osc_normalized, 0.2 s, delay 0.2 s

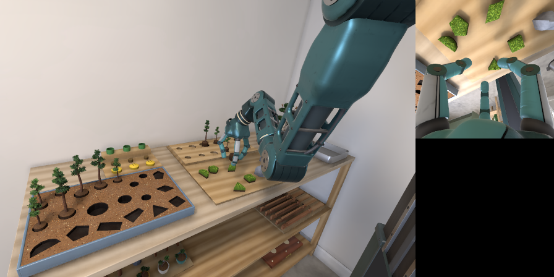R 350 -304 123, -1 2 -100, -100 -1 1, 57, tips 0 -37 153, 32 18 153, -32 18 153. Base. Camera 94 365 477, 46 -81 -37, -84 -53 10

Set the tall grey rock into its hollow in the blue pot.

[-0.153, -0.251, -0.062, -0.006, -0.005, -0.091, 0.23, 0.000, 0.000, 0.000, 0.000, 0.000, 0.000, 0.000, 0.000, 0.000, 0.000, 0.000, 0.000]
